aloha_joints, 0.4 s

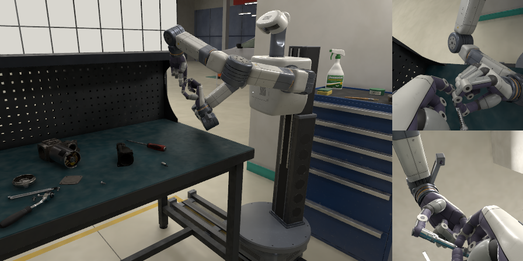R joints 48 18 -79 102 -103 -98 88, 516 -56 1089, 84 -34 42, -46 -3 89, 0, tips 17 37 106, 19 52 108, 7 45 63, -10 43 56, -22 42 51. L joints 99 10 -70 68 113 -98 -49, 522 -30 1093, 5 17 -98, 42 89 18, 48, tips 14 -9 125, 19 -98 124, 7 -45 63, -10 -43 56, -22 -42 51. Torso joints 618. Base. Camera 912 1242 1283, -32 -90 -30, -94 34 0
[1.724, 0.175, -1.217, 1.188, 1.968, -1.709, -0.852, 0.50, 0.014, -0.009, 0.125, 0.019, -0.098, 0.124, 0.007, -0.045, 0.063, -0.010, -0.043, 0.056, -0.022, -0.042, 0.051, 0.834, 0.317, -1.373, 1.786, -1.796, -1.703, 1.530, 0.00, 0.017, 0.037, 0.106, 0.019, 0.052, 0.108, 0.007, 0.045, 0.063, -0.010, 0.043, 0.056, -0.022, 0.042, 0.051, 0.618, 0.000, 0.000, 0.000]

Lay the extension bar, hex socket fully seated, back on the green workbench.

[1.722, 0.174, -1.218, 1.193, 1.969, -1.707, -0.854, 0.56, 0.015, -0.004, 0.125, 0.016, -0.103, 0.124, 0.007, -0.045, 0.063, -0.010, -0.043, 0.056, -0.021, -0.041, 0.051, 0.835, 0.314, -1.372, 1.785, -1.794, -1.700, 1.530, 0.00, 0.021, 0.053, 0.097, 0.022, 0.040, 0.099, 0.007, 0.045, 0.063, -0.011, 0.043, 0.056, -0.022, 0.042, 0.051, 0.618, 0.000, 0.000, 0.000]
